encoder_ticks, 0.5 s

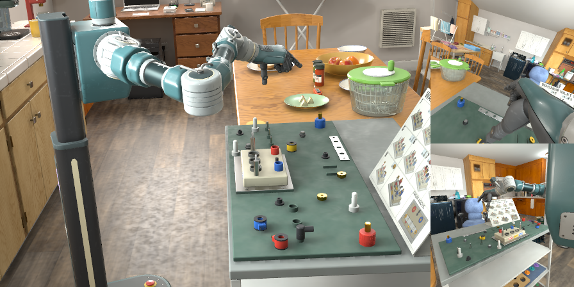R joints 73 70 -68 132 33 -67 90, 547 -178 1071, 46 25 -85, 88 -27 39, 72, tips 15 -12 123, 15 106 124, 6 43 74, -10 40 67, -21 39 60. Torso joints 677. Base. Camera -216 -1800 1548, 29 88 -36, 94 -33 -5
2884,2839,1272,3550,2426,1286,3071,72,15,-12,123,15,106,124,6,43,74,-10,40,67,-21,39,60,677,0,0,2048

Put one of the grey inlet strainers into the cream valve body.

2931,2698,1269,3577,2646,1034,2929,72,15,-12,123,15,106,124,6,43,75,-10,40,67,-21,39,60,678,0,0,2048
